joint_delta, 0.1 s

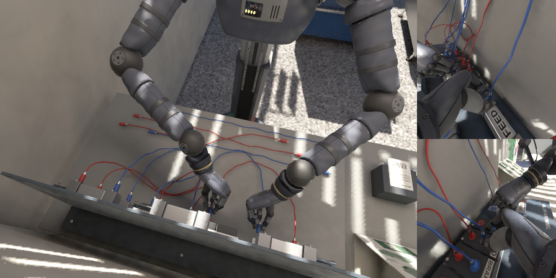R joints 57 27 -84 84 37 -29 -37, 628 -28 115, 74 -7 -67, -3 99 -14, 3, tips 13 33 125, 16 57 126, 7 45 63, -10 43 56, -22 41 51. L joints 42 32 -64 81 47 -35 -71, 633 124 78, 75 15 -65, 6 95 29, 3, tips 15 -33 125, 16 -57 126, 7 -45 63, -10 -43 56, -22 -42 51. Torso joints 865. Base. Camera 780 11 848, -46 -13 -88, -24 97 -1

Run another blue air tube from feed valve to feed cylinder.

R499501501501499499501497t502512497i501489496m500500501r500500501l501499501 L499500500501499500501497t501490497i502510497m500500501r499500500l501500500 B500500500
